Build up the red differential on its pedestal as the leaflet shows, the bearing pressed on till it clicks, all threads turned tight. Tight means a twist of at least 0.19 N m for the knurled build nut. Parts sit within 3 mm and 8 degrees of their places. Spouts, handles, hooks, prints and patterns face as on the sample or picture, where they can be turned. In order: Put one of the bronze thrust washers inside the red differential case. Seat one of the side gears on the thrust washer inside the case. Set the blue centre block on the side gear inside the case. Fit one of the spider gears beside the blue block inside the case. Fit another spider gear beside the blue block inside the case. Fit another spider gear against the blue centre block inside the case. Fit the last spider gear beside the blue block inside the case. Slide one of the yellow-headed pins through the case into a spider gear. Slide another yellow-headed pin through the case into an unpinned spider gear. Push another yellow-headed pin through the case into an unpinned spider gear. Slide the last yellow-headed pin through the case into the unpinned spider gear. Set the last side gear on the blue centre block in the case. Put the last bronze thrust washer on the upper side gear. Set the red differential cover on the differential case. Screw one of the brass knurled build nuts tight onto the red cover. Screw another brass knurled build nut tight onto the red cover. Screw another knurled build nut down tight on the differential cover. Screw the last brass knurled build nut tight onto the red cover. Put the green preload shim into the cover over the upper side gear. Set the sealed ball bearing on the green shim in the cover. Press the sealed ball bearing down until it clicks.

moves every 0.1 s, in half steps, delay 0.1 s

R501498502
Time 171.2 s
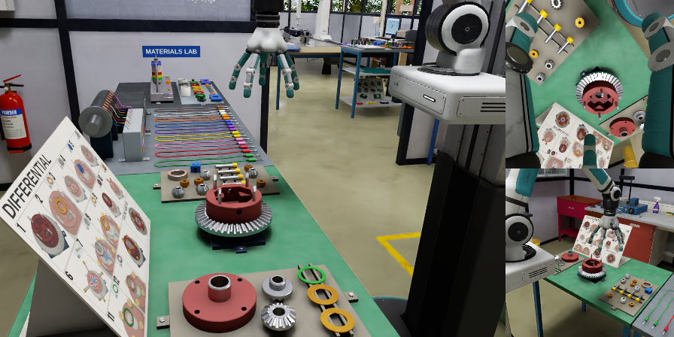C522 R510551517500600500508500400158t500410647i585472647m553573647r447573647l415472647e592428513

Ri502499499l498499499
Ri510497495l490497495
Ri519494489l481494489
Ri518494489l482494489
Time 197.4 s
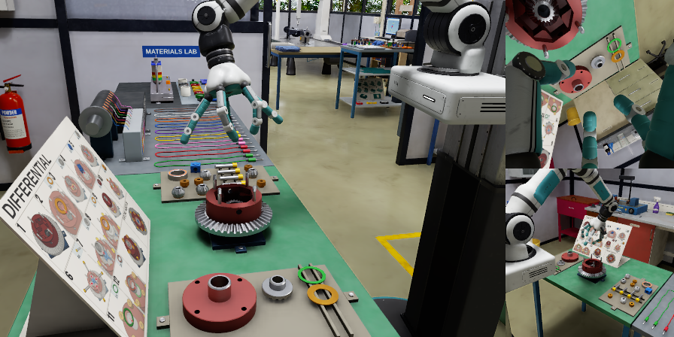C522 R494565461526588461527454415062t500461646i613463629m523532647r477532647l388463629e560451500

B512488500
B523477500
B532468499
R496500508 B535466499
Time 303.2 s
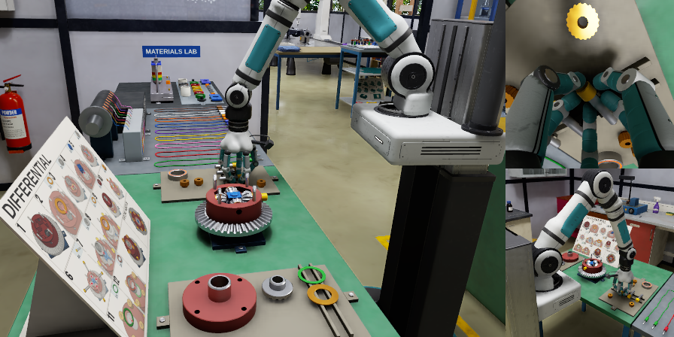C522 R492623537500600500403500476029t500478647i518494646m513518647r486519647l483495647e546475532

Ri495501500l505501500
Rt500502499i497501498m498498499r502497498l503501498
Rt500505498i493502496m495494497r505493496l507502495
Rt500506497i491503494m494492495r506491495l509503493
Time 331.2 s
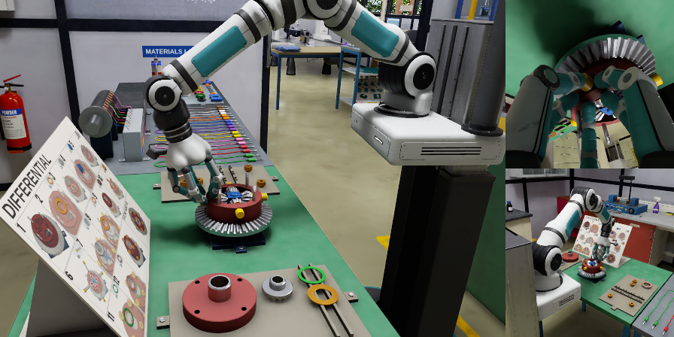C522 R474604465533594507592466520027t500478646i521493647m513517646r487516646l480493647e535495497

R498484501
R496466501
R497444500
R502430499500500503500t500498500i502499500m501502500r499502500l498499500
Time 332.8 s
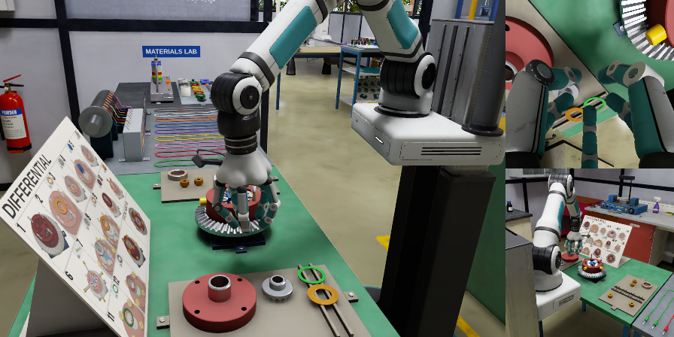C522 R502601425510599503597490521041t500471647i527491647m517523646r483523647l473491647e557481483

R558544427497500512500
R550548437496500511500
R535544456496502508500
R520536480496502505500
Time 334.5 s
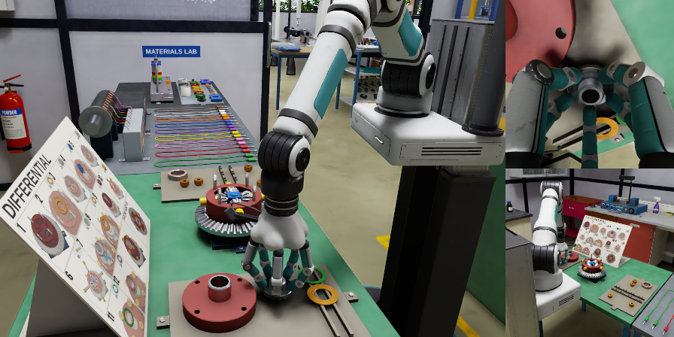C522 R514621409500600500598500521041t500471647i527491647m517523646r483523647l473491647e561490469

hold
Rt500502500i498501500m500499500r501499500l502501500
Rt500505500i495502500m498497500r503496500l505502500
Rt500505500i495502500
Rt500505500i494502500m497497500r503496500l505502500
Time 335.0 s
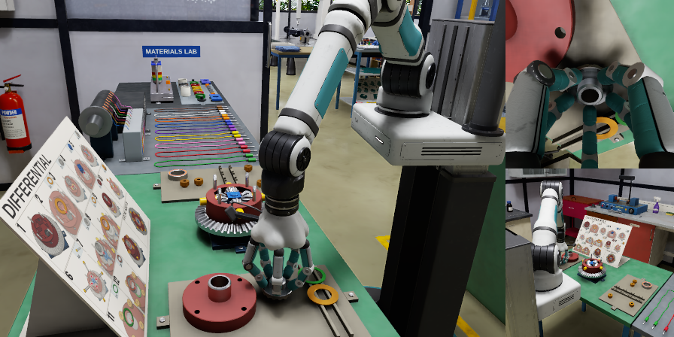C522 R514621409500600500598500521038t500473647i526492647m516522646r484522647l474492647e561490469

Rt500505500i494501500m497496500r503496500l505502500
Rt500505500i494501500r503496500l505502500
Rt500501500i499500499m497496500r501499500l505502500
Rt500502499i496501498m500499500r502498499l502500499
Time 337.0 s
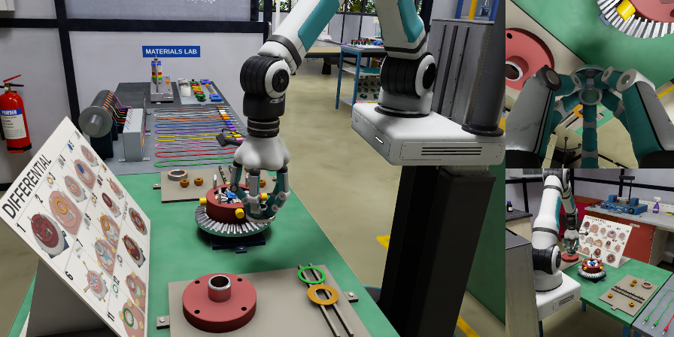C522 R505592433500600499600500500025t500480647i520494647m513517646r488517647l481494646e566471489

R464470599501516502500
R464472599501516502500
R464478599500516500500
R466494595500518500500
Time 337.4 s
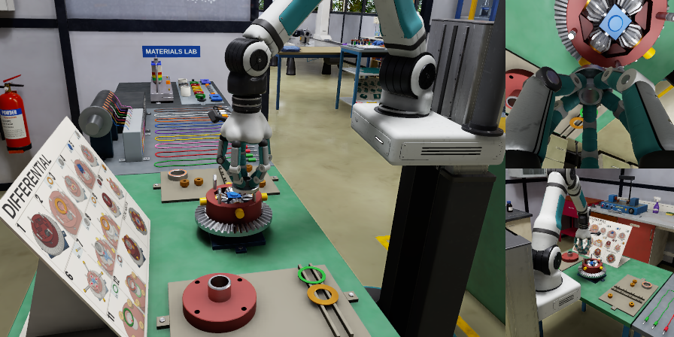C522 R497587454500600499599500488025t500480647i520494647m513517646r488517647l481494646e566466500

R469508586503518500500
R481522554503516500500
R492530526500510500500
R500520507
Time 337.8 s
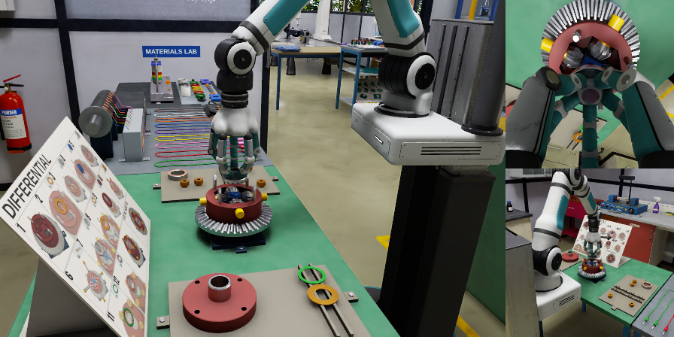C522 R491590468500600500597500476025t500480647i520494647m513517646r488517647l481494646e564465506

R502504503500502500500
hold
hold
Ri479505489m488487491l517505490
hold
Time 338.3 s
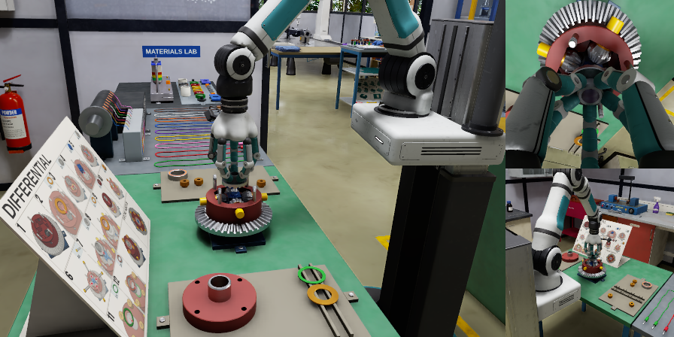C522 R491592469501600500597499474025t500480647i520494647m513517646r488517647l481494646e562466505

R501502502501500502500
R501510502
R501516502
R501516502501500502500
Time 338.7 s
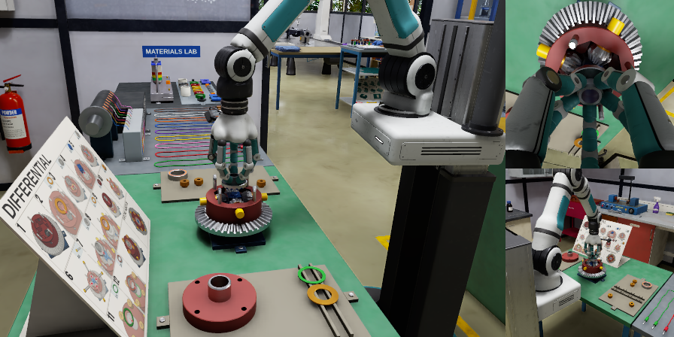C522 R491594469500600500597500474025t500480647i520494647m512517646r487517647l481494646e562467505

R501512502
R501510502
R501506502
R501506502
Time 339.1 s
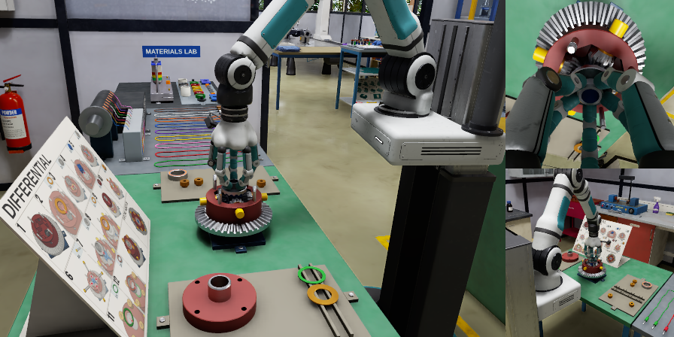C522 R491597469500600501597501474025t500480647i520494647m512517646r487517647l481494646e560468504

R501504502t500507497i489502495m494493496r506492496l509503496
Rt500499500i499500500m500499500r500499500l501500500
Ri501500500m500501500r500501500l499500500
Rm500501500
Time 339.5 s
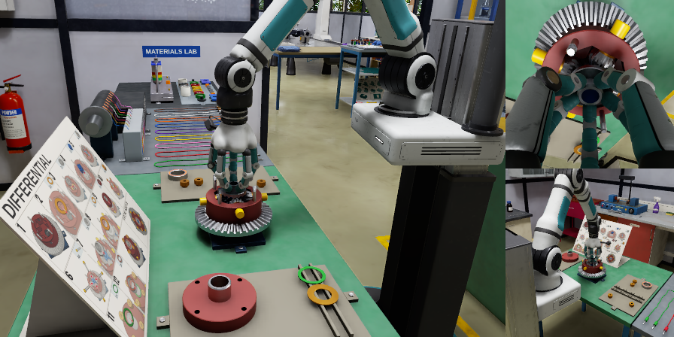C522 R491598469499600501597501474028t500479647i521494648m513518647r487518647l480494647e559468504

Rt500500499i500500499m500501499r500500499l499500499
R502500503t500499499i501499499r499501499
Rt500495500i504498500m503504500r497504500l495498500
Rt500494500i506497499m504505500r496505500
Rt500496500i504498499m503504500r498503500
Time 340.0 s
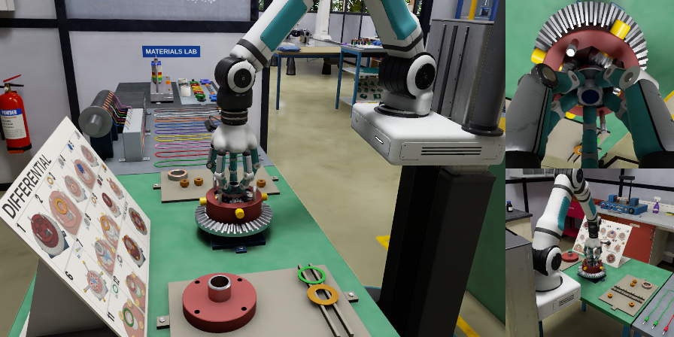C522 R491599469499600501597501474034t500476646i524493647m515521646r485521647l477493646e559469504

Rm501501500
Rm499499501r501499500
Ri499500500
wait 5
R502498503
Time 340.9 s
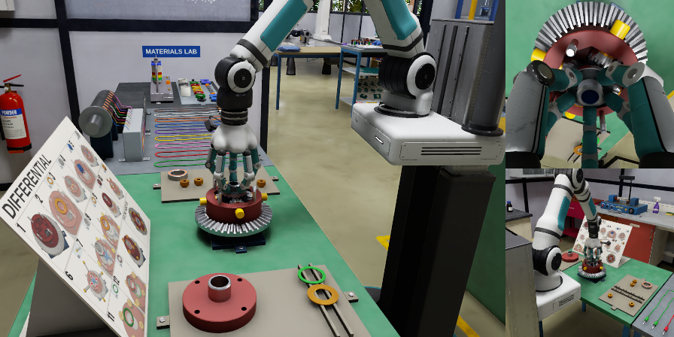C522 R491599469499600501597501474038t500473646i526492646m516522647r484522647l474492647e559468504

hold
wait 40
R501478502
R501460502
R501452502
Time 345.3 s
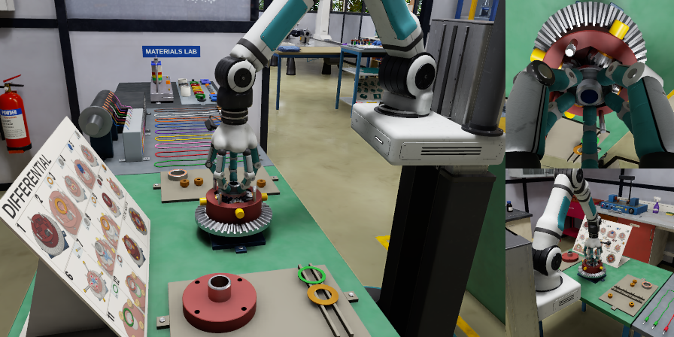C522 R491597469500600501597501474038t500473646i526492646m516522647r484522647l474492647e560468504

R502460503
R501476502
hold
R501498502
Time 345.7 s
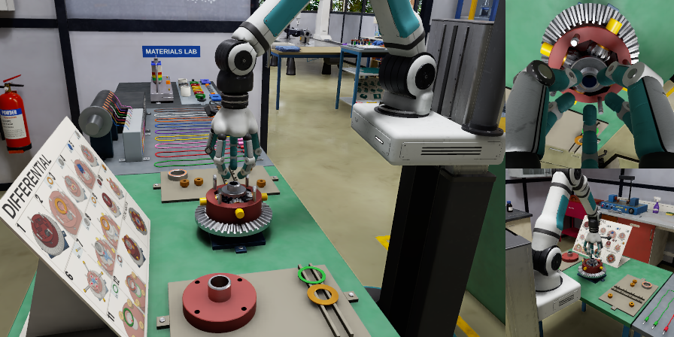C522 R491589469499600501597501474038t500473646i526492646m516522647r484522647l474492647e564465506

hold
Ri501500501l499500500
Rt500491504i512496504m506507503r494507503l487496504
Rt500471507i539487506m517524506r483524506l458486505
Rt500450503i561480497m528538503r473538503l435479495
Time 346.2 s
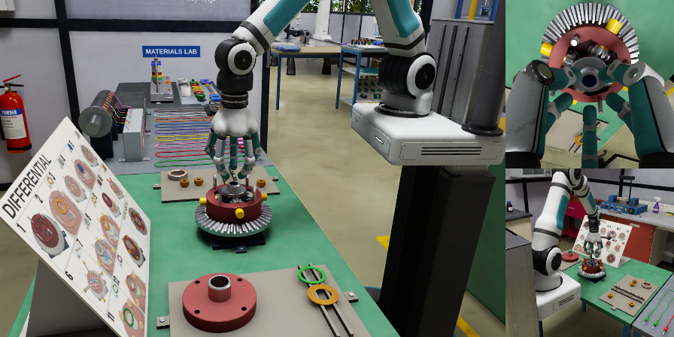C522 R491589469499600501597501474047t500468649i532490649m518525649r482525648l468490649e564465506

Rt500451497i567478484m530541497r469542497l436479485
Rt500466494m522530494r477531494l451484479
Rt500482495
Ri512496491m505507497l486495489
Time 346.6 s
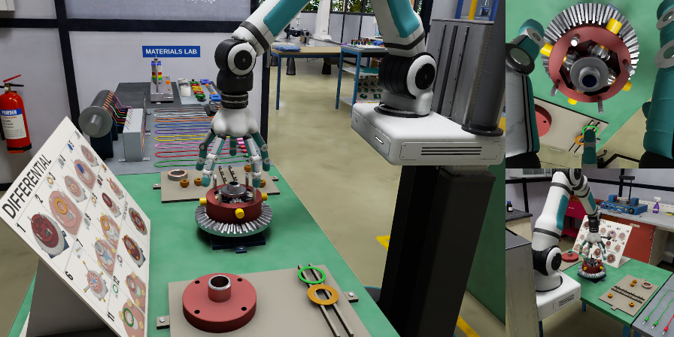C522 R491589469499600501597501474155t500414648i601467638m550569649r450569648l396467637e564465506

Ri510497492
R503496500500498500500t500506500m500500499r501499500
R510484490500496500500t500512500m497496500r503496500
R519474476500492500500t500512500m495494500r505493500
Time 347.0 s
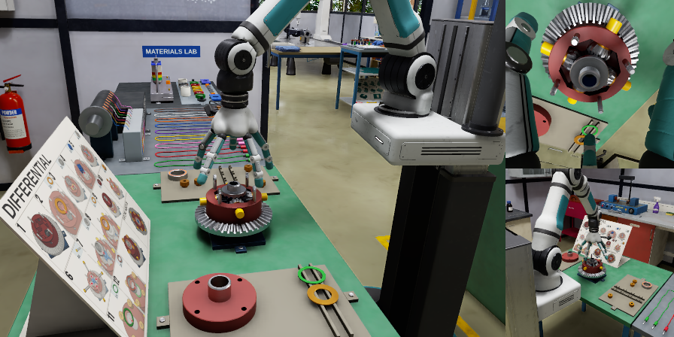C522 R491589469500600501597501475158t500413647i612463630m552572647r448572647l388463629e564465506

R537482452500490500500t500510500m494492500r506492500
R551496432499488498500t500507500m494492500r506492500
R558506421499486498500t500505500m494491500r506492500
R560510420500486500500t500504500m494491500r506491500
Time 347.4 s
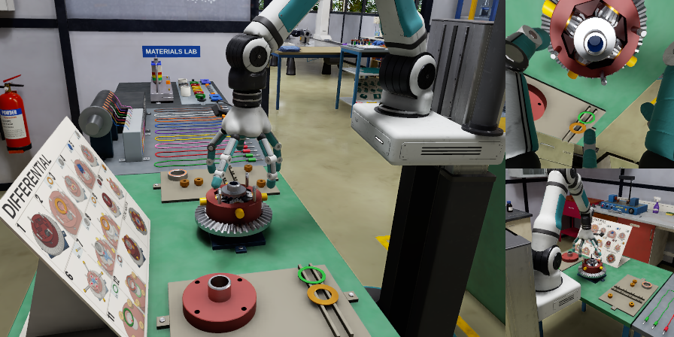C522 R499587457500600501599500483135t500426647i613463629m545562647r455562647l387463629e568464503

R560512420500488500500t500504500m494491500r506491500
R559512418499488498500t500506500m494491500r506491500
R559514418497488500500t500507500m493491500r507491500
R559514418497486500500t500507500m493491500r507491500
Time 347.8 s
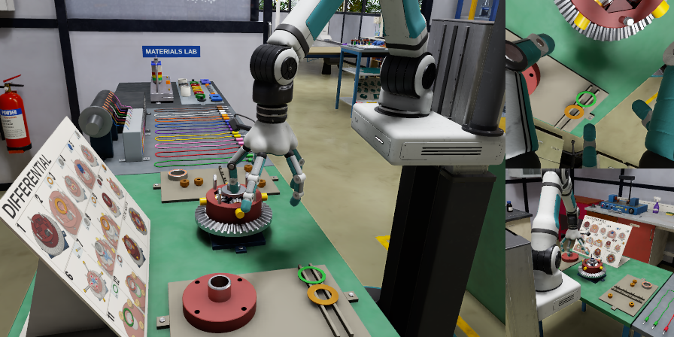C522 R512590439500600501600500492114t500432647i613463629m537551647r462551647l387463629e571465496

R560518420499486498500t500507500m493491500r507491500
R558522421499486498500t500508500m493491500r507491500
R557530422498486501500t500508500m493491500r507491500
R554538425498484501500t500508500m494491500r507491500
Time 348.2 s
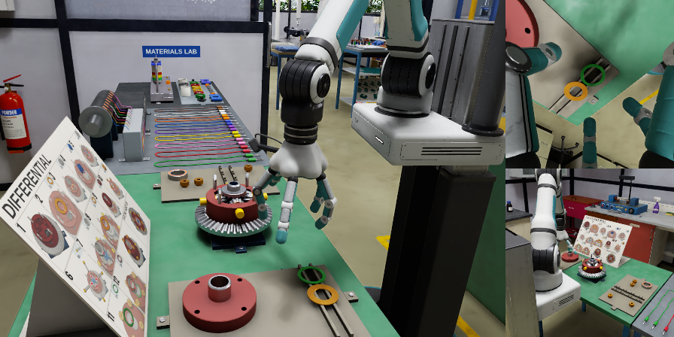C522 R524594421500600501600500503090t500441647i613463629m529541647r470541647l387463629e573469487

R550552433497484500500t500509500m497495500r503495500
R544562442499484498500t500510500m497496500r503496500
R533572458499486498500t500511500
R521576472497486500500t500502499m498497499r502497499
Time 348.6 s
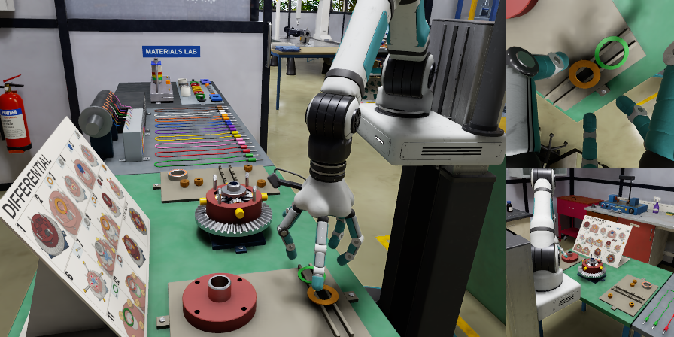C522 R534606407500600501599500515071t500453647i613463629m524534647r475534647l387463629e573476475

R510564487497490500500t500506498i498501502m496495498r504495498l503501503
R505544496498494501500t500503500i499500500m500500499r500500499l499500500
R504520502t500506499i499500501m499498499r501498499l501500501
R502504503t500508498i496501504m497496499r503496499l504501503
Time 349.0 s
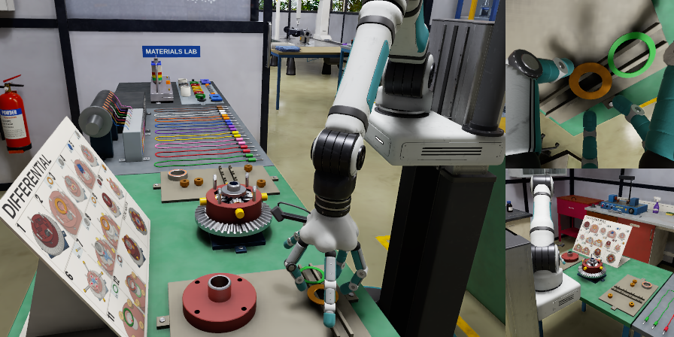C522 R536619404500600500598500521062t500459646i611464630m522531646r478531646l387463629e571484468

Rt500500501i501500499m501502501r499502501l499500499
Rt500497501m502503501
R501500502l496499496
R502512503l496499496
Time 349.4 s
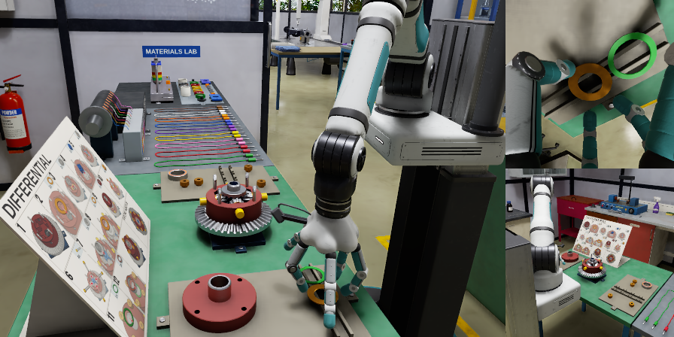C522 R536619404500600500598500521063t500460646i611464630m523532646r477532646l390464632e571484467

R501524504499498498500
R501528504
R500524503
R502514503
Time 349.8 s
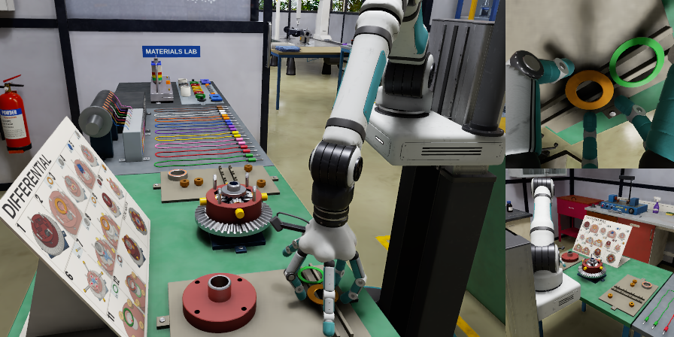C522 R536624404501600500598499522065t500459646i612464629m523533646r477533647l390465632e570487466

hold
Rr499500500
Rt500501500m500499500r500499500l497499497
Rt500504500m498497500r502496500
hold
Rt500504500m498497500r503496500
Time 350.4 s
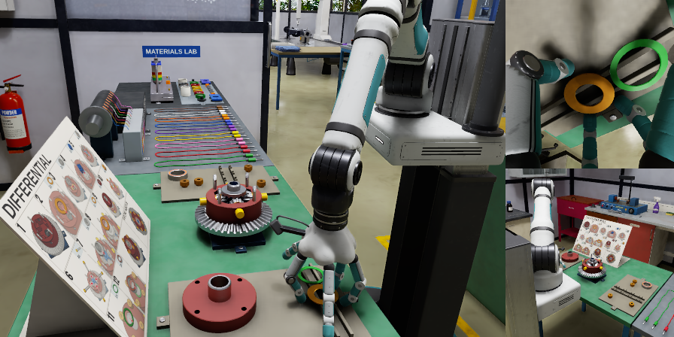C522 R536625404501600500598500522063t500460646i612464629m523532646r477532646l390464632e570488465

Rt500501500m500499500r501499500
Rt500502500i497501503m499499500r501498500l499500499
R501498502i496501504m499499500l501500500
R501492502t500502500i495501504l501500501
R501482502t500502500i494502505m499499500r501498500
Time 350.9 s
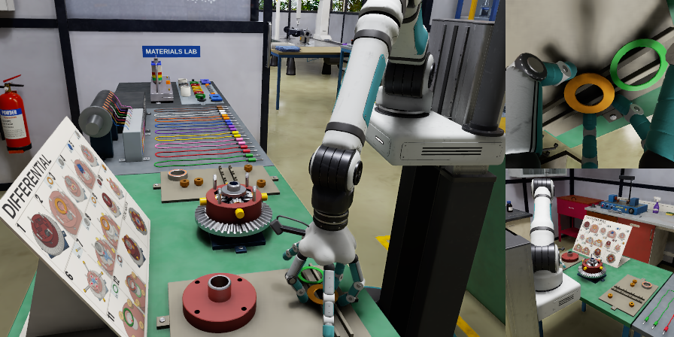C522 R536625404500600500598500522056t500463646i611464631m521529646r479529646l392465633e570488465

R501460502500502500500t500503499m499498500r502498499l499500499
R501440504500504500500i497501503
R499416506500508500500
R496402511500512500500m498498499l502500501
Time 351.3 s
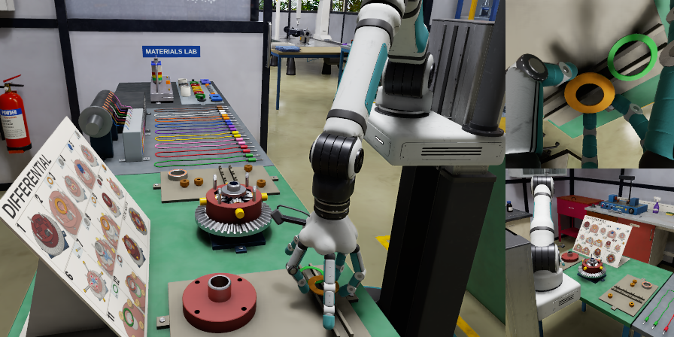C522 R535618405501600500598500520055t500464646i605466636m521529646r479529646l393465634e571484468

R480408533500516500500i502499498l503501502
R462426559500516500500l504501503
R448444577500516500500
R444458585503516500500
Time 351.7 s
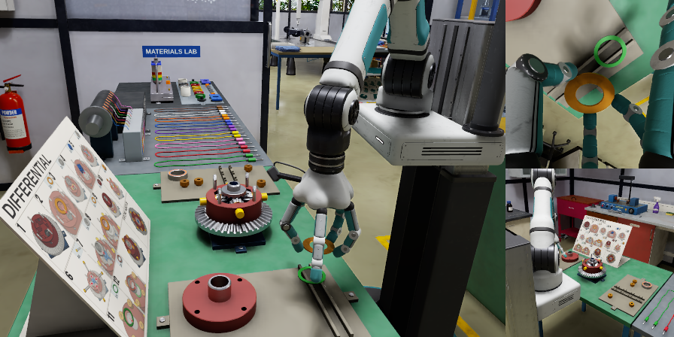C522 R531600411500600499599500510055t500464646i605466636m521528646r480529646l395466636e574473479

R442470589503514500500
R442476589500514500500
R440478590500514500500
R440480590501512502500
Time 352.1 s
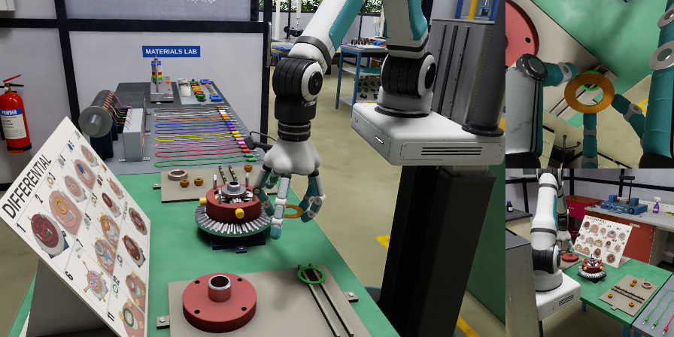C522 R518593429500600499600500499055t500464646i604466637m521528646r480529646l397466637e572468490

R441482592503512500500
R441484592502514499500
R440486590500514500500
R440492590501514502500
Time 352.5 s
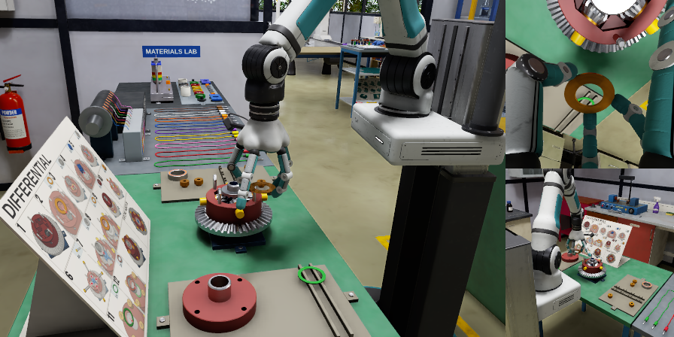C522 R505589448501600500599499489055t500464646i604466637m521528646r480529646l397466637e569465499

R444506585501514502500
R449520576501514502500r501497500
R467532550501512502500
R486534525500508500500
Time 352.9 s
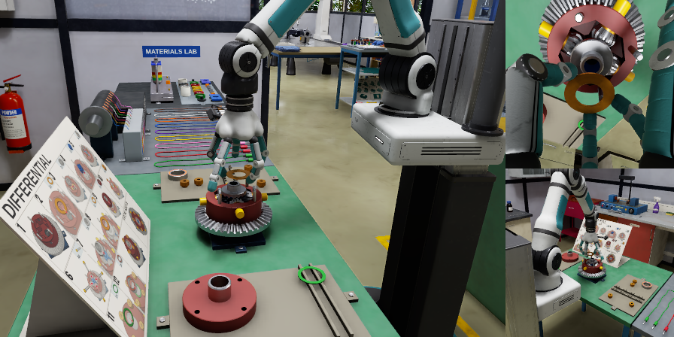C522 R493591466501600500598499479055t500464646i604466637m521528646r479529646l397466637e564466505

R499522508500504500500
hold
hold
hold
